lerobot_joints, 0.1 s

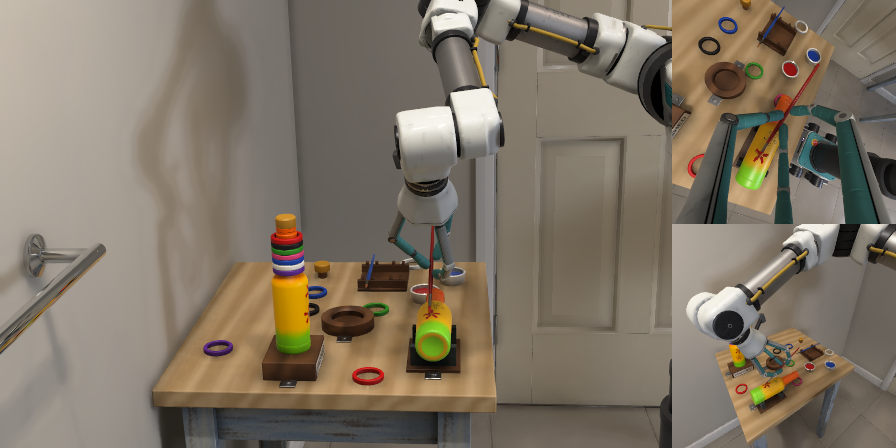R joints 121 -7 -110 104 115 -99 -81, 447 37 129, 2 -59 -81, -100 -4 0, 15, tips 0 -6 199, 16 8 199, -16 8 199. Torso joints 252. Camera 337 1419 636, 17 -94 -30, -98 -17 -5
{"j1.pos": 120.9, "j2.pos": -6.9, "j3.pos": -110.0, "j4.pos": 104.2, "j5.pos": 115.1, "j6.pos": -99.1, "j7.pos": -80.9, "grip.pos": 9, "thumb_x.pos": 0.0, "thumb_y.pos": -6.4, "thumb_z.pos": 198.8, "index_x.pos": 15.6, "index_y.pos": 8.0, "index_z.pos": 198.7, "middle_x.pos": -15.8, "middle_y.pos": 8.0, "middle_z.pos": 198.6, "t1.pos": 252.1}

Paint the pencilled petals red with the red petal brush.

{"j1.pos": 121.1, "j2.pos": -6.8, "j3.pos": -109.8, "j4.pos": 104.3, "j5.pos": 115.2, "j6.pos": -99.2, "j7.pos": -81.0, "grip.pos": 0, "thumb_x.pos": 0.0, "thumb_y.pos": 5.0, "thumb_z.pos": 195.1, "index_x.pos": 15.4, "index_y.pos": 0.3, "index_z.pos": 197.4, "middle_x.pos": -15.5, "middle_y.pos": 1.0, "middle_z.pos": 197.5, "t1.pos": 252.1}
